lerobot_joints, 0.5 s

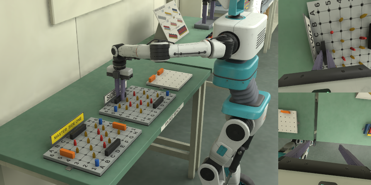R joints -17 109 43 102 114 -109 26, 360 -423 279, 0 0 -100, 0 -100 0, 128. L joints 96 52 -109 78 -83 77 -63, 530 373 17, 0 0 -100, -100 -5 0, 15. Torso joints 372. Base. Camera -422 1834 856, 45 -79 -42, -87 -50 -1
{"right_j1.pos": -17.5, "right_j2.pos": 109.2, "right_j3.pos": 43.0, "right_j4.pos": 101.9, "right_j5.pos": 114.2, "right_j6.pos": -108.7, "right_j7.pos": 26.0, "right_grip.pos": 100, "left_j1.pos": 96.1, "left_j2.pos": 52.1, "left_j3.pos": -109.4, "left_j4.pos": 77.7, "left_j5.pos": -83.1, "left_j6.pos": 76.6, "left_j7.pos": -62.8, "left_grip.pos": 12, "t1.pos": 371.6, "forward.pos": 0.0, "left.pos": 0.0, "turn_left.pos": 0.0}

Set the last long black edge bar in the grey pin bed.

{"right_j1.pos": -17.4, "right_j2.pos": 109.2, "right_j3.pos": 43.0, "right_j4.pos": 101.9, "right_j5.pos": 114.2, "right_j6.pos": -108.7, "right_j7.pos": 26.0, "right_grip.pos": 100, "left_j1.pos": 96.0, "left_j2.pos": 52.1, "left_j3.pos": -109.4, "left_j4.pos": 77.7, "left_j5.pos": -83.1, "left_j6.pos": 76.4, "left_j7.pos": -62.8, "left_grip.pos": 23, "t1.pos": 371.6, "forward.pos": -0.2, "left.pos": 0.0, "turn_left.pos": 0.0}
